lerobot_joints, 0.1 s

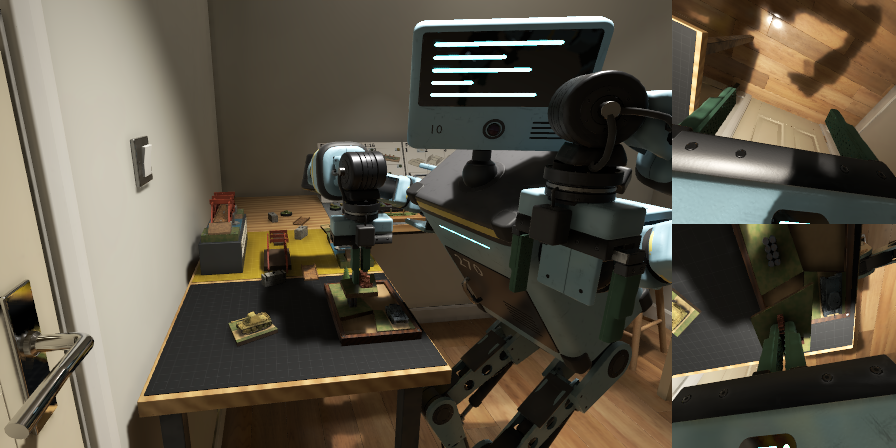R joints 140 11 -81 99 104 -99 12, 442 19 120, 1 1 -100, -98 20 -1, 5. L joints 36 116 30 114 127 -104 36, 368 394 230, 0 0 -100, 0 100 0, 110. Torso joints 256. Base. Camera 753 689 442, -35 -89 -28, -93 36 0
{"right_j1.pos": 139.5, "right_j2.pos": 10.7, "right_j3.pos": -81.1, "right_j4.pos": 98.5, "right_j5.pos": 104.4, "right_j6.pos": -98.5, "right_j7.pos": 11.6, "right_grip.pos": 5, "left_j1.pos": 36.1, "left_j2.pos": 115.6, "left_j3.pos": 30.2, "left_j4.pos": 114.0, "left_j5.pos": 126.6, "left_j6.pos": -103.8, "left_j7.pos": 35.7, "left_grip.pos": 100, "t1.pos": 256.1, "forward.pos": 0.0, "left.pos": 0.0, "turn_left.pos": 0.0}

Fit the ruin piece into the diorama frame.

{"right_j1.pos": 138.1, "right_j2.pos": 11.1, "right_j3.pos": -81.9, "right_j4.pos": 99.7, "right_j5.pos": 103.1, "right_j6.pos": -97.5, "right_j7.pos": 12.0, "right_grip.pos": 0, "left_j1.pos": 36.0, "left_j2.pos": 115.6, "left_j3.pos": 30.3, "left_j4.pos": 114.0, "left_j5.pos": 126.6, "left_j6.pos": -103.8, "left_j7.pos": 35.7, "left_grip.pos": 100, "t1.pos": 256.1, "forward.pos": 0.0, "left.pos": 0.1, "turn_left.pos": 0.0}
